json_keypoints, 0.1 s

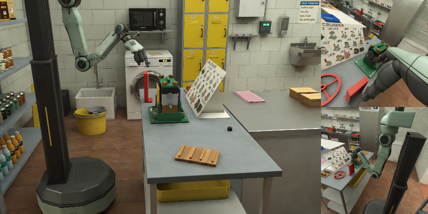R 515 -168 1108, 29 2 -96, 34 -94 8, 81, tips 20 -12 148, 20 124 149, 8 53 90, -13 48 79. Base. Camera 378 -1971 1460, 13 93 -33, 99 -14 0
{"arm": {"points": [480.5, -170.4, 1222.5, 497.8, -120.2, 1103.6, 531.7, -215.0, 1111.4], "thumb": [20.0, -11.7, 147.9], "index": [19.6, 123.9, 148.7], "middle": [8.2, 52.7, 89.5], "ring": [-13.5, 48.5, 79.4]}, "base": [0.0, 0.0, 0.000]}

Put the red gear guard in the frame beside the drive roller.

{"arm": {"points": [480.4, -168.6, 1221.9, 498.7, -118.6, 1103.1, 531.7, -213.7, 1111.0], "thumb": [20.0, -11.9, 148.2], "index": [19.6, 124.1, 148.6], "middle": [8.1, 52.3, 90.2], "ring": [-13.5, 48.5, 78.9]}, "base": [-0.2, 0.0, 0.000]}
